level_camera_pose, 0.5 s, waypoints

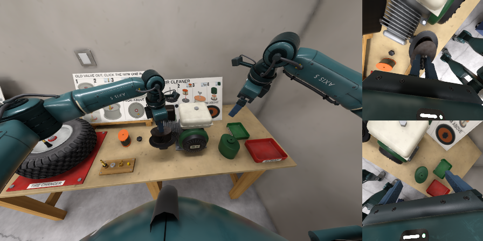R 222 265 395, -8 94 32, 56 -22 80, 110. L -89 372 366, 0 100 1, 39 1 -92, 13. Base. Head -5 42. Camera 593, 0 67 74, 100 0 0
R556566349492594532556478580110 L478593342500600501539501408013 B500500500 E500500

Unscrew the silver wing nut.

L478593342500600501600500504000
